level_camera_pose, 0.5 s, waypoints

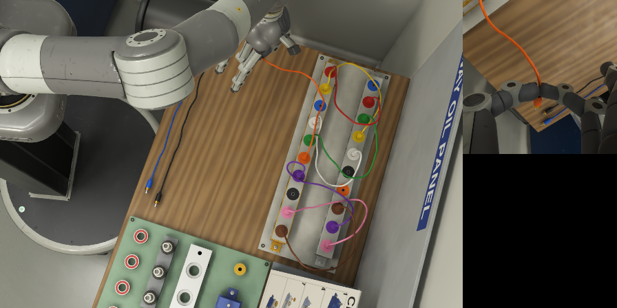R 70 1307 540, -5 98 -17, -80 -15 -59, 0, tips 0 -13 157, 30 95 176, 0 7 161, -30 95 176. Base. Camera 1408, 0 97 23, 100 0 0
R517827385495598483420485441000t500500500i500500500m500500500r500500500 B500500500

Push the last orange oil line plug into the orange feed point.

R521812360510594466420487441000t500505498m500491494r500499501
